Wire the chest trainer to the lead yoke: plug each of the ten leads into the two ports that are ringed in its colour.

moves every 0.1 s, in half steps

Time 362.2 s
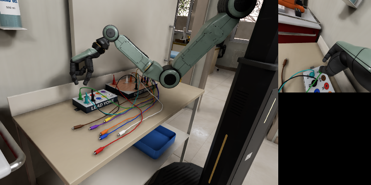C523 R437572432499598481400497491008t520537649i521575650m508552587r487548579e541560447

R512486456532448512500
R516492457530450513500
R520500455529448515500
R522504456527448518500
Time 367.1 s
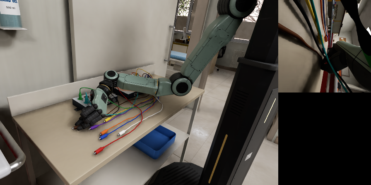C523 R449603390431556454549490413000t517544649i521570652m508552582r487548573e556568444

hold
Rm500500496r500501497
hold
Rt504516495i503481494m500501497r500501497
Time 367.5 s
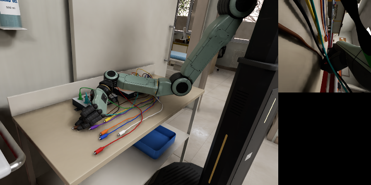C523 R449603390431556454549490413000t517544649i521570652m508553578r487550570e556568444

R495502495t504519494i504478492
R488496491500502500500t504520494m500501499r500501498
R479486483500506500500t504520493i504478492r500501499
R474472478500510502500t503516495i502483494r500501499
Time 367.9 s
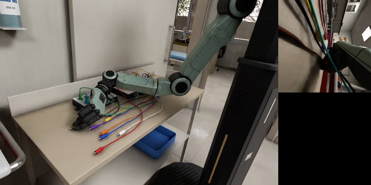C523 R446601388430557456547490412000t517544649i522569651m508554576r487551567e555568443

R471442473499518504500t503511497i501488496
R474416471499530504500t503512497i501487496
R487418487502538498500t503514496i502485495
R502436509505540489500t503516495i503483494
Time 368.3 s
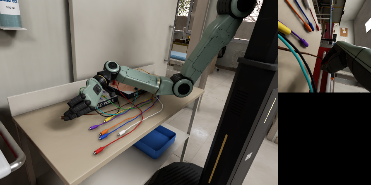C523 R441586384423557472528491405000t517544650i521569651m508554576r487551567e557569440

R510448527504542481500t503517495i503482494
R512458536505544477500t503512497i502488497
R512464538504546472500i502487496
R513466540501546469500t503514496i502485495
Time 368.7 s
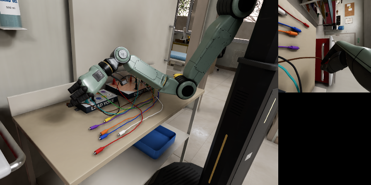C523 R443577393429571499494493400000t518543650i521569652m508554576r487551567e560570438

R512468544497548469500t503517495i503482494
R510470547495550466500t503519494i503481494
R509472549492550465500t504520493i504480493
R507476551489552467500t504521493i504479492
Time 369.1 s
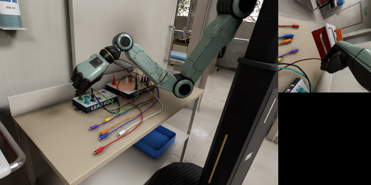C523 R447571404452586518456495410000t517544650i522568652m508554576r487551567e554567436

R505480550485552468500
R503480550482552471500
R501484551482550473500t504518494i502481493
R500488553479550477500t504519493i502480492
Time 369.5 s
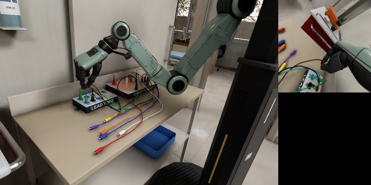C523 R449567415481596519424498435000t517544649i523568652m508554576r487551567e547564437

R499492551476552480500t503515496i501485495
R499494551475552482500t503513496i501486495
R499496551475552484500t503511497i501488496
R497498551472552487500
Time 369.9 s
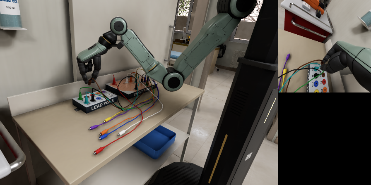C523 R450566426500600503404501471000t517543650i522569651m508554576r487551567e544562442

R497502551471554491500
R497504551471554493500r500500501
R498508547472552498500
R500514545471552500500
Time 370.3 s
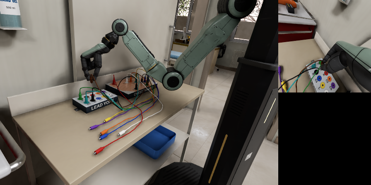C523 R449566435502598482400503506000t518543650i521569651m508554576r486552567e546563447

R500520545472552504500t503514496i502486496
R498526543474554506500t503512497i502488497
R498536536473554508500t503514496i502486496
R497548532475554513500t503513497i502487496
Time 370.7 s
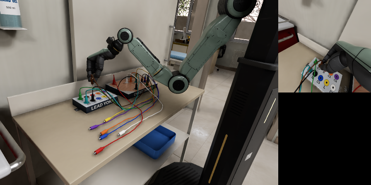C523 R448572445485591461413507549000t518543650i521569652m508554576r486552568e556568449

R498552526478546514500t503515496i502485495
R498548516485534511500t504516495i503484495
R496540507490524508500t503515495i502486495
R495532503495516505500t503513496i502488496r500500499
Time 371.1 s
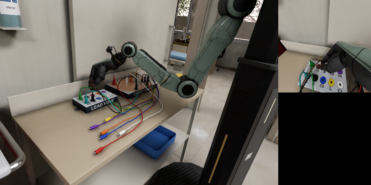C523 R446582449466583456429508570000t518543650i522568652m508554576r486552568e567572448

R498520502498510502500t503512496
R500506500i502488496
Rt503512497
Rr500500501
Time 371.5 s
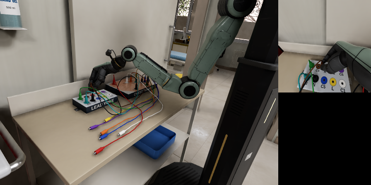C523 R446585449463583457432508573000t518543649i521568651m508554576r487551567e568573447

R500500500
hold
R496500499
R485500493497500497500
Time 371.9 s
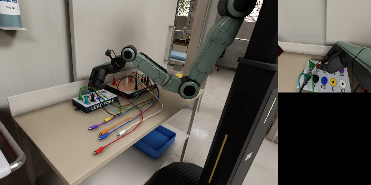C523 R445585448464583457432509573000t518543650i522568651m508554576r486552568e568573447

R474502486493500494500
R477506484
R486508489
R494508492
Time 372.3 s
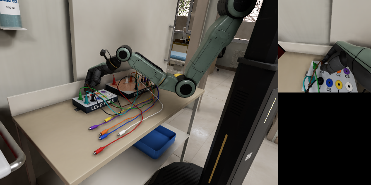C523 R441586446466582454433512573000t518543650i522568651m508554576r486552568e563571447

R498508498
R500510500
R500510502
R502512502
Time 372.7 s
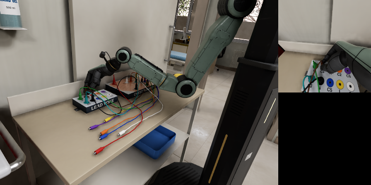C523 R441589445466582454433512573000t518543650i522568651m508554576r486552568e564571447

R502510500
R502508500t502514496
R500508500500500498500t502516495i502487496
Rt502517494i502485495
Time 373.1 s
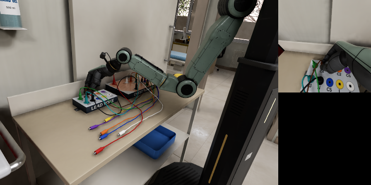C523 R441589445466582455433512573000t518543650i522568651m508554576r486552568e564572447

Rt502519494i503483494
Rt502520493i503480493
Rt503522492i504478492
R502506498t503523492
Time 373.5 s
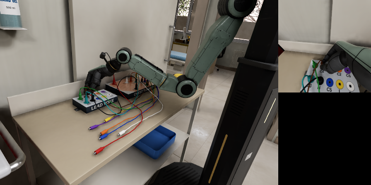C523 R441589445466582455433512573000t518544649i522568651m508554576r486552568e564572447

R503508497
R502510498
R502512498
hold
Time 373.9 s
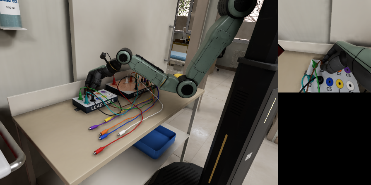C523 R441589445465582455433512573000t518544649i523568651m508554576r486552568e565572447

hold
hold
R500512498
R502514498
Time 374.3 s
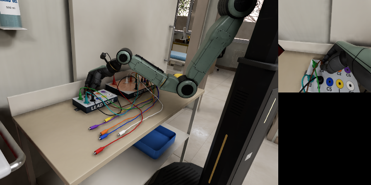C523 R441590445465582455433512573000t518544649i523568651m508554576r486552568e565572447

hold
R500514498
hold
hold
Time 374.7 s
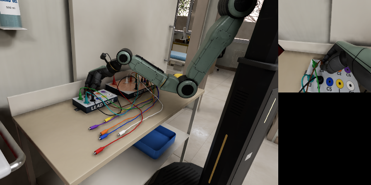C523 R441590445465582455433512573000t518544649i523568651m508554576r486552568e565572447

R500506498t503517495i502483494
R500502500t501506498i500494498
R498500500t500499500i500501500
hold
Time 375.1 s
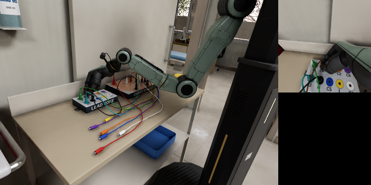C523 R441590445466582455433512573000t517542649i523569652m508554576r486552568e564572447

R501500496505504505500i500501500
R501500496510506510500t501500500
R501500494511506513500t501497500i500503500
R501500494509506512500t501495499i499505499m500499504r500499503
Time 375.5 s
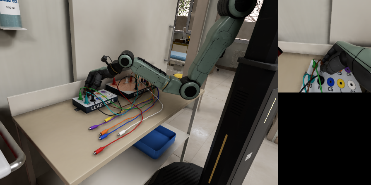C523 R441590445458582462435502576003t518540649i523571651m508554576r486551568e568573445

R501498496506504508500t502496499i499504499m500498508r500498507
Rt501499499i499501499m500498509r500497508
Rt501502500i499499500m500500505r500499506
Rm500502504r500499505
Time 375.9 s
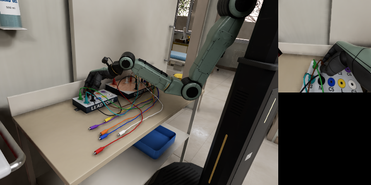C523 R441589445456582464436499577005t519539649i521573651m508552585r487549577e570573445

Rt500501500i500498500m499501505
R498500498t500504500i500495500
Rt500505500i501493500r500500501
R498500498t500502500i501493500
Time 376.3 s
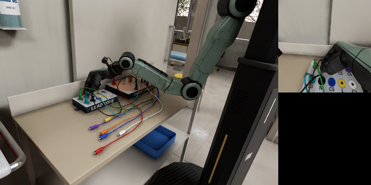C523 R441589444456582464436499577001t519541649i521570651m507553590r487548579e569573444

Rt501504499i501494498m500500499
Rt502514495i503485494m501500497r500501497
Rt503524491i504478490m501500496r500500496
R500502500t503526490i504475489m500500496
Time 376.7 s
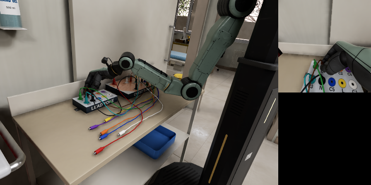C523 R441590444456582464436500577000t519543648i523568650m508553586r487549576e569573444

Rm500500496r500500497
R500502502i503475489m500500496r500500497
R499502504t503524491m500500496r500500497
R500504502m500500496r500501497
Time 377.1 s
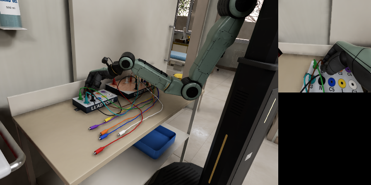C523 R441589444456582464436499577000t519543648i522568650m508553582r487548573e570573445

R500508502t505524491m500500496r500501497
hold
Rm500501497r500501497
hold
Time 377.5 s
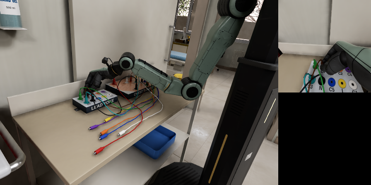C523 R441590444456582464436499577000t520543648i522567650m508554577r487550569e570573445

hold
R502508500t504531487i506469485m500500499r500502499
R502512500t504532486i506468484
R502514502t504533486
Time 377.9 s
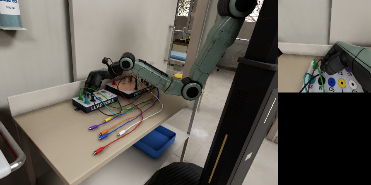C523 R441590444455582464436499577000t520543648i523567650m508554576r487552568e570573445

R502514502i506467484
R500514500
hold
hold
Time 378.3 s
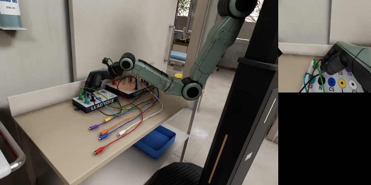C523 R441590444455582464436499577000t520543648i522567650m508554576r487552568e570573445

R500510502
R499508504
R501508506
R503508505
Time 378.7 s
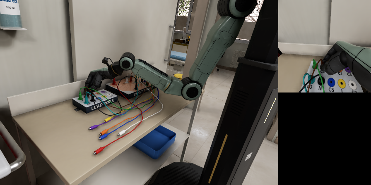C523 R441590445455582464436499577000t520543648i522567650m508554576r487552568e570573445

hold
R502512502
R500514502
R502516502
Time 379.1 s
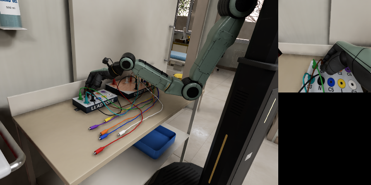C523 R441590445455582464436499577000t520543648i522567650m508554576r487552568e570573445

hold
hold
hold
R500518500t504536483i507465481
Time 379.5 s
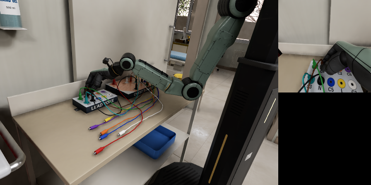C523 R441590445455581464436499577000t521543648i522567650m508554576r487552568e570574445

R500520500t504537483i507464481
R502522500
R502524500
hold
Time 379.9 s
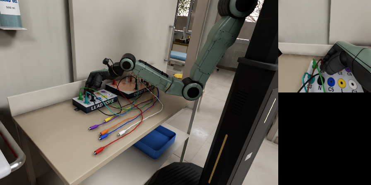C523 R441590445454581464436499577000t521543648i522567650m508554576r487552568e571574445

Ri507463480
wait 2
R500524500t504540480i508459477
R498524500t504541479i508459476
R498526498t504542479
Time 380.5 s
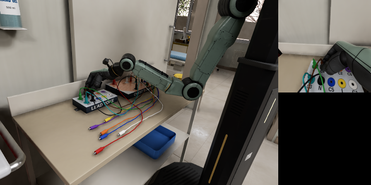C523 R441591445454581464436499577000t521543648i522567650m508554576r487552568e571574445

R498526498i508458475
R500528498
R502528498
R504528501
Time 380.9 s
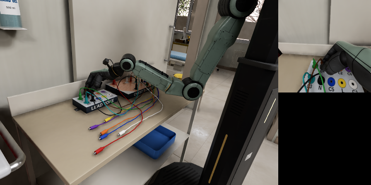C523 R441591445454581464436498577000t521544648i523567650m508554576r487552568e571574445

R503528503
R503522503
R503520503
R500520500
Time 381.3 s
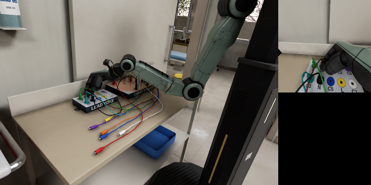C523 R441592445455581464436499577000t521543648i523567650m508554576r487552568e571574445

R500520498
hold
hold
hold
hold
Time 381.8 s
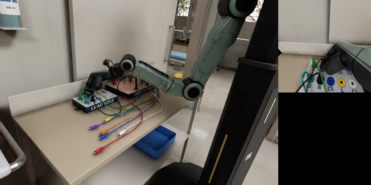C523 R441592445455581464436499577000t521543648i523567650m508554576r487552568e571574445

hold
R500510498t502526490i504473488
R500502498t500505499i500495499
R500502498500500498500t500499500i500501500
R500502500
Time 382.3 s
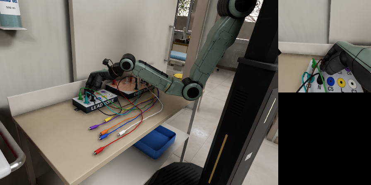C523 R441591445455582464436499577000t521542649i522569651m508554576r487552568e571574445

R503498503t500500499i500500499
R506490508500498500500t500499499i500500499
R511480513500494498500t500496500i499503500
R517472514503490497500t500495501i499506500m500500502r500498505
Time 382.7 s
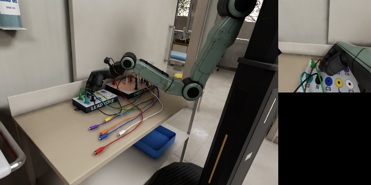C523 R443590446456582463435500576002t521541648i522570650m508554576r487552568e571574445

R526460512507478495500t499497501m500499508r500499506
R531452507510466492500m500499506r500499506
R534452494515456489500i499501500m500499509r500499506
R534456479521448488500r500498505
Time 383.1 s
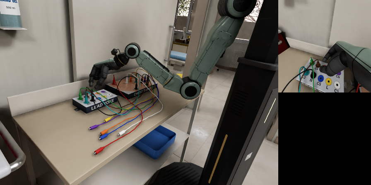C523 R450580447470587461419498558008t520537649i521576650m508552584r487550575e569573448

R532462468523444491500m500500506r500498504
R529468462525444491500
R527474455526444494500
R526478450525444498500
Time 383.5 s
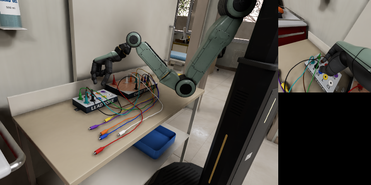C523 R458573440490595471402496519008t520537649i521576650m508552589r487548579e563571448

R526482449525444500500
R526484449524444501500
R527486445525444506500
R528492443525444508500
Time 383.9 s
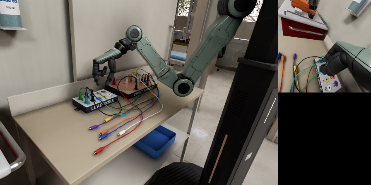C523 R464569429497599488403494475008t520537649i521576650m508552590r487548579e560570446

R528496443522446509500
R528498443522446511500
R528502443519446515500
R528504443519446517500
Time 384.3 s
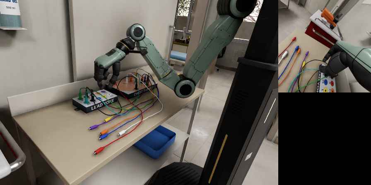C523 R469569418490600502419494441008t520537649i521576650m508552590r487548579e561570442

R528508443516446520500
R526510440514446522500
R524516440511446523500
R524520442509446523500
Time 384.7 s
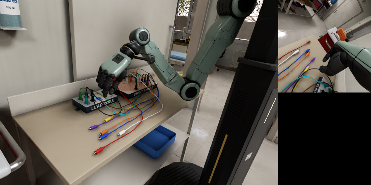C523 R475571404470595507457493410008t520537649i521576650m508552590r487548579e566572440

R524522442507446524500
R522524441502446525500
R519528443500446527500
R519532445498446526500
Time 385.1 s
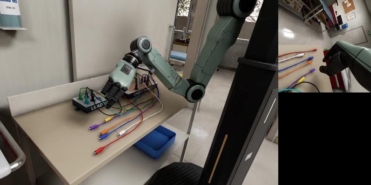C523 R478575392453588496493492401008t520537649i521576650m508552590r487548579e572574439

R516534448494446525500
R514536450492446527500
R509540453488446526500
R504544456486446524500
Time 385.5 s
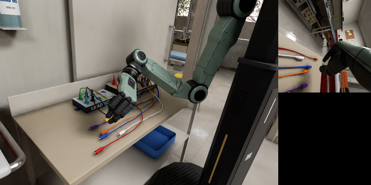C523 R482584377442575467541491409008t520537649i521576650m508552590r487548579e575575440

R499548461485446521500
R496552464483446519500
R494544474485458513500
R491532484490472510500
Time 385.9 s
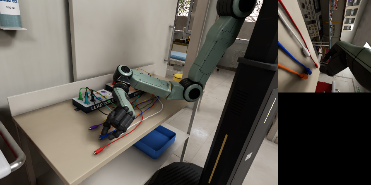C523 R481594368451561438573490432008t520537649i521576650m508552590r487548579e567572439

R494522490494480507500
R497516495495488503500
hold
R500502500
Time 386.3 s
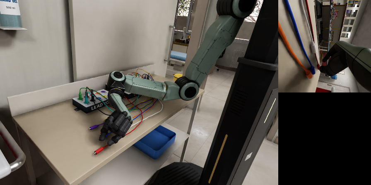C523 R480597366456557431580490440008t520537649i521576650m508552590r487548579e563571438

R500500500
hold
R498502498
R492510490502498500500
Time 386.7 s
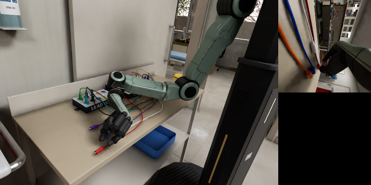C523 R480597366455557431579490440008t520537649i521576650m508552590r487548579e563571438

R488520483
R486522480
R486520480500498500500
R491516488
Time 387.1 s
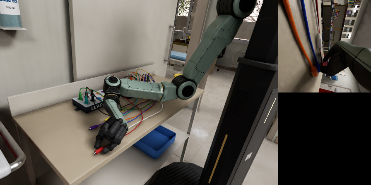C523 R477602361457557430581490442008t518537649i521576650m508552590r487548579e559569436

R495510495
R498508498
hold
Rt504498501
Rt505498501
Rt504500501i500498500
